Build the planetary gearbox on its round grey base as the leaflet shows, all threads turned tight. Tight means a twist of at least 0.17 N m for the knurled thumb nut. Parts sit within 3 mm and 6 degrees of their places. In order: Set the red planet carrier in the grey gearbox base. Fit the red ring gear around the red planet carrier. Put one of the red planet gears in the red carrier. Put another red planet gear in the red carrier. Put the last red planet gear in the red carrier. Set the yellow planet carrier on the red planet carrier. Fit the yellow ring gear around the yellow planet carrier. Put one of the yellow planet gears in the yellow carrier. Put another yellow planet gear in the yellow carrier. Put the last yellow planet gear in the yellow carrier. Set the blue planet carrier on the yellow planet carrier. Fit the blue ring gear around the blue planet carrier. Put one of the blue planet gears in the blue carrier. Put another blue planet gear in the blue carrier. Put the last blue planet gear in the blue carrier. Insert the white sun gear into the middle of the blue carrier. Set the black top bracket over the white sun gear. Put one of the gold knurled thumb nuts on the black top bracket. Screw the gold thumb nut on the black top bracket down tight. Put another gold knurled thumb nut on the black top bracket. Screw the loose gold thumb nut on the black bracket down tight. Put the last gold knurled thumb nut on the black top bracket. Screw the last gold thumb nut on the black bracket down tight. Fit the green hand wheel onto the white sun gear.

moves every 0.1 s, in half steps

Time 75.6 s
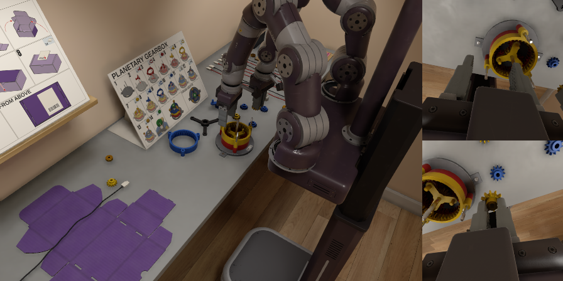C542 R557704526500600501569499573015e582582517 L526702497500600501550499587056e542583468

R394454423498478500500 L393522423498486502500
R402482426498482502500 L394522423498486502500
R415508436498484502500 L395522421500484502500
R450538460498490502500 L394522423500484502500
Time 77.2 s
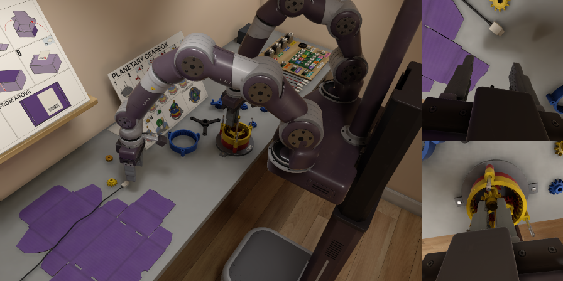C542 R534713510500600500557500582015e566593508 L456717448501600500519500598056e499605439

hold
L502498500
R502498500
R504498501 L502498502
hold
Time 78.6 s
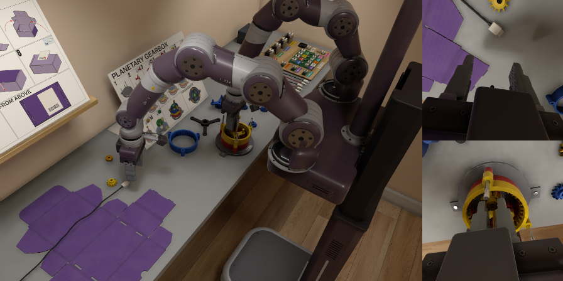C542 R534718510500600500556500583015e563597508 L456717448500600500519500598056e499605439

R502502500
hold
hold
R502504500
R502510500500500500510
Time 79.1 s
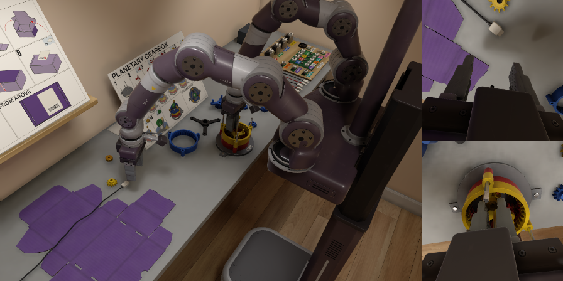C542 R534719510500600500556500583015e562598508 L456717448500600500519500598056e499605439

R502508500500500500508
R502500500 L502500500
R504478501 L496512499
R504456501 L486522496500498502500
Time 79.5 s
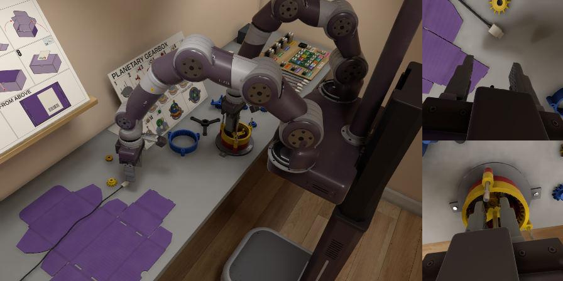C542 R534718510500600500556500583023e562598508 L455719448500600500519500598056e499606439

R502434500 L474516500500498510500
R503422505500502500500 L457504505503500523500
R511424522500510500500 L441496513507500533500
R519438545500520498533 L429494515508500542500
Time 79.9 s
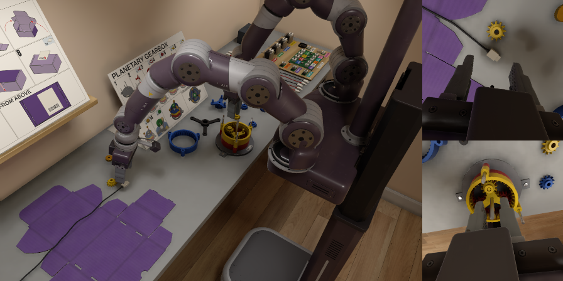C542 R535703513499600500560500580023e571587509 L444721449484599503518500598056e498609439

R531474576500534498500 L435494512506500537500
R539506601500546498500 L450494510506502529500
R544528610500550500500 L473496506503500517500
R543536612502552500500 L491496503501500508500
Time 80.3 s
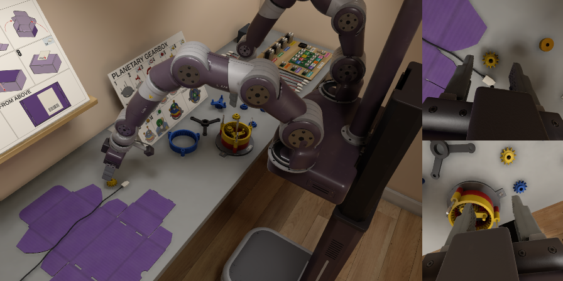C542 R541704530500600499579501562056e575586519 L435721451468594506518500598056e497611439

R544540610502552498500
R544540608502552498500
R541538601502548500500
R537534591502544500500
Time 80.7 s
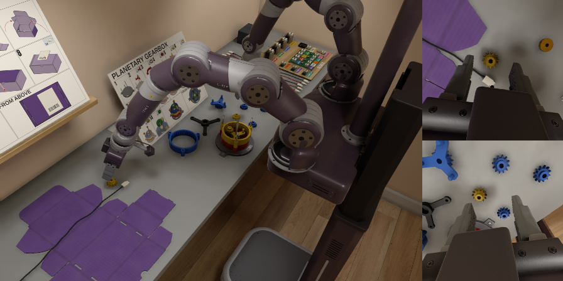C542 R550713554500600499597500526056e576592535 L435720451467594506518500598056e497611439

R529526571502534498500
R523520550502524498500
R512510526504512501500
hold
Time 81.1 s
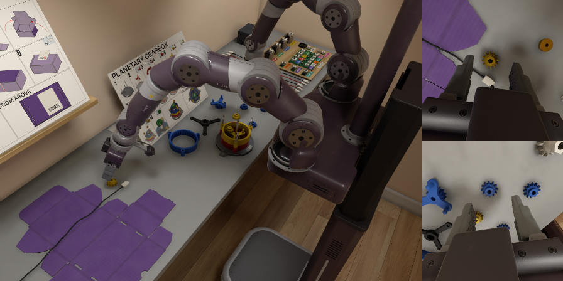C542 R554716563500600500599500512056e577596542 L435720451467594506518500598056e497611439

hold
hold
L496514499500500500475
L492532501
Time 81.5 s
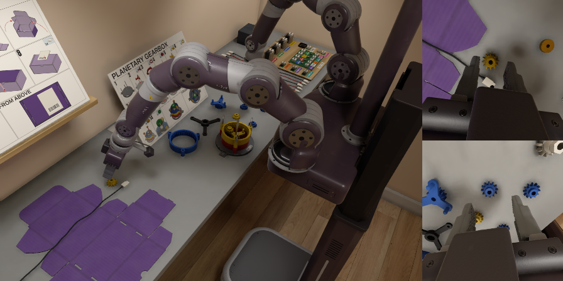C542 R554716563500600500599500511056e577596542 L435722451467594506518500598031e497612439

L492540501
L494536499
L498530500
R504498501 L504524499
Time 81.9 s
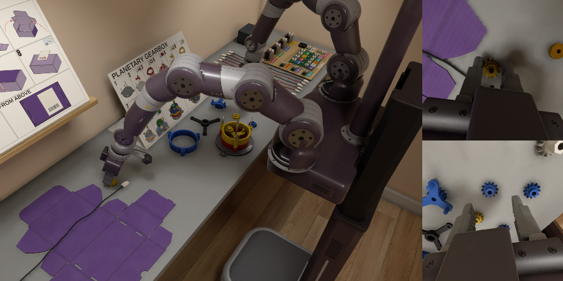C542 R554716563500600500599500512056e577596542 L433730451467594506518500598031e494619439

L504512501
L502504500500500500478
hold
hold
hold
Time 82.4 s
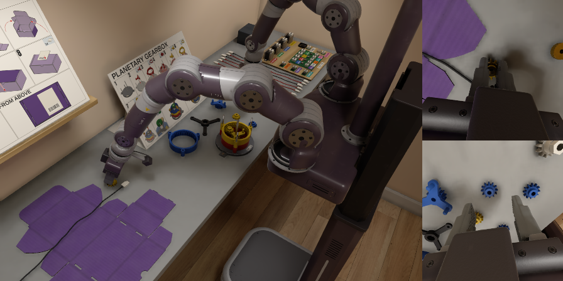C542 R554716564500600500599500512056e577596542 L433731451467594506518500598015e494621439

L504494499
L508480503500502500500
L516466513500504500500
L536472532500508500500
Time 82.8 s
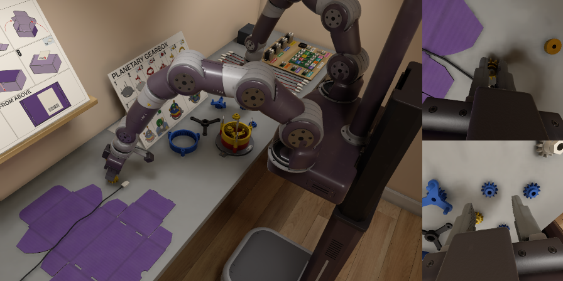C542 R554716563500600500599500512056e577596542 L435728452467594507520500598015e495617440

L553488549500512500500
L562506556500516500500
L558514556500516500500
L546520542500512500500
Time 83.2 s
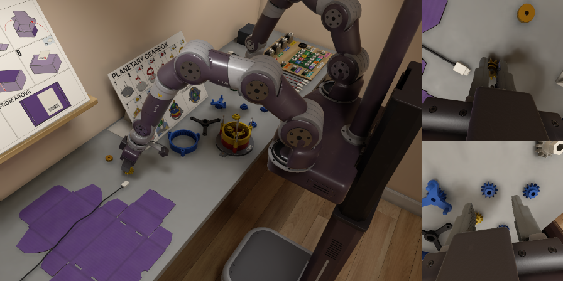C542 R554716564500600500599500512056e577596542 L447729464467594510531500595015e499613446

L532520527500508500500
L518514515
L507504505500500500518
L502498500500500500500
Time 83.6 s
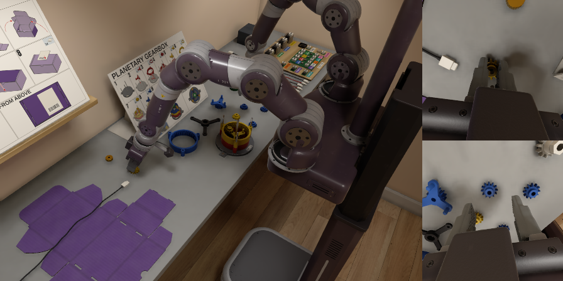C542 R554716564500600500599500512056e577596542 L450731466468594511533500594031e500615449

hold
L502498500
L502494500
L502476500
L502458498499500496500
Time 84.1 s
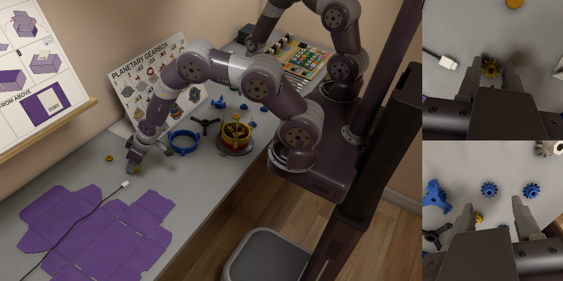C542 R554716564500600500599500512056e577596542 L450730467468594511533500594033e500614448

L502454498493500477500
L502462498488498460523
L502474498485498455500
L503482496486496459500
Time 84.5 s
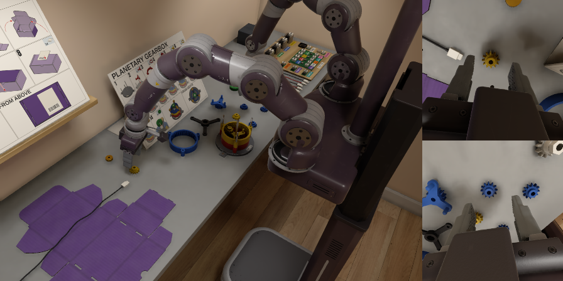C542 R554716564500600500599500512056e577596542 L450722466489599504532500595056e499611449

L502490498494478475500
L502494498498460490500
L504498499500466498500
hold
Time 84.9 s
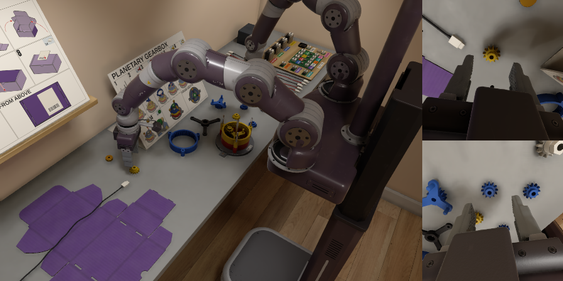C542 R554716564500600500599500512056e578596542 L450721466501600500515500599056e497614449

hold
hold
L500514498500502500475
L502528498
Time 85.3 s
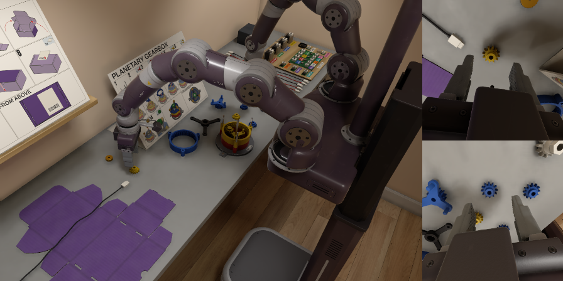C542 R554716564500600500599500512056e577596542 L450722466500600500512500599045e497615449

L502540498500502502500
L502540498500502502500
L502534498
L502526498
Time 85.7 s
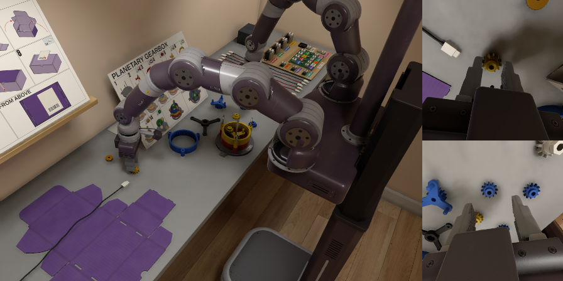C542 R554716564500600500599500512056e577596542 L450730466500600500513500599031e495621450

L502514498
L502502500500500500478
L502498500
hold
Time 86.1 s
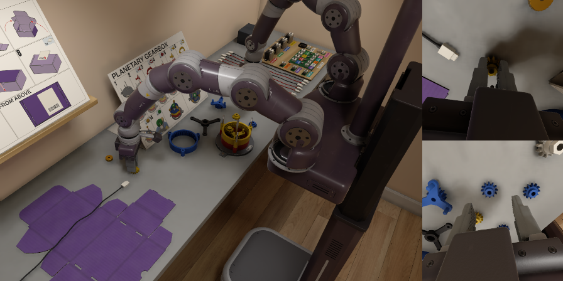C542 R554716564500600500599500512056e577596542 L450732466500600500513500599018e495623450

hold
L504496499
L512478502500500500493
L523458510500496502500
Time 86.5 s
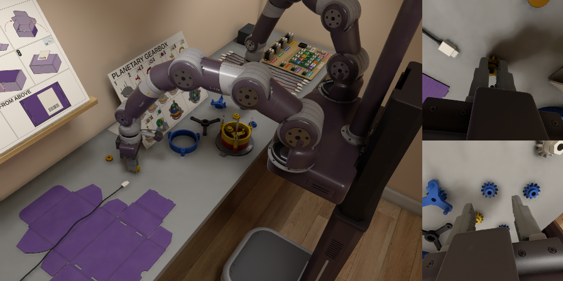C542 R554716564500600500599500512056e577596542 L451730466500600500513500599015e496621450

L557450525500490500500
L591452540500484500500
L611454552500482498500
L619456555500480498500
